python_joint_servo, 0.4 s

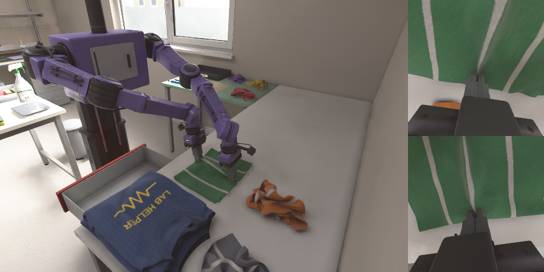R joints 81 -5 65 69 -83 -72 101, 489 94 822, 20 1 -98, 3 -100 0, 6. L joints 72 0 76 27 -73 -69 -128, 665 97 800, 18 0 -98, -3 100 0, 2. Torso joints 816. Base. Camera 1010 -548 1416, -52 69 -50, 79 61 0
right.servo_j([1.410, -0.089, 1.129, 1.212, -1.443, -1.260, 1.760])
right.gripper.move(0.006)
left.servo_j([1.249, 0.001, 1.324, 0.472, -1.275, -1.197, -2.240])
left.gripper.move(0.002)
torso.move(0.816)
base.move(0.000, 0.000, 0.000)

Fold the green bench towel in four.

right.servo_j([1.471, -0.059, 1.145, 1.309, -1.478, -1.295, 1.844])
right.gripper.move(0.007)
left.servo_j([1.279, 0.055, 1.303, 0.581, -1.292, -1.189, -2.180])
left.gripper.move(0.001)
torso.move(0.818)
